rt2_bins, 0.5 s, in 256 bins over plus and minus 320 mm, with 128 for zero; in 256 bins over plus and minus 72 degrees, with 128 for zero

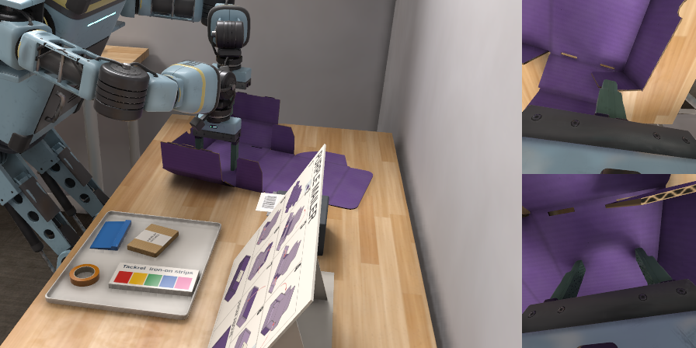R 496 -101 15, 0 0 -100, -99 12 0, 80. L 486 66 94, 0 0 -100, -99 13 -1, 0. Base. Camera 815 -1403 656, -14 88 -45, 98 18 4

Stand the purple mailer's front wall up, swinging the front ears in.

0 128 128 128 128 128 128 69 138 125 125 128 128 124 255 128 128 128
